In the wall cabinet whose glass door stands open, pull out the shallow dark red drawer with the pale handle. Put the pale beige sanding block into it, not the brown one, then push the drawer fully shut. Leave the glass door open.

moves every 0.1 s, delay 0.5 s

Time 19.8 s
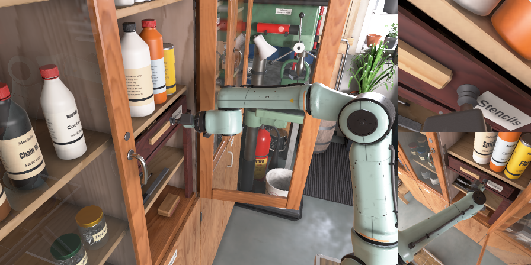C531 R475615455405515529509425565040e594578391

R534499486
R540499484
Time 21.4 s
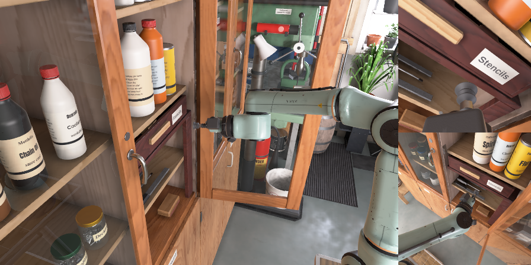C531 R496615448405515529509425565040e603573373

hold
hold
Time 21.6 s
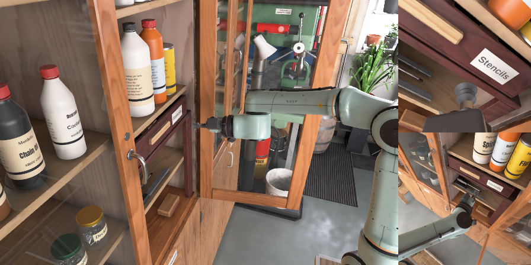C531 R496615448405515529509425565040e603573373

done
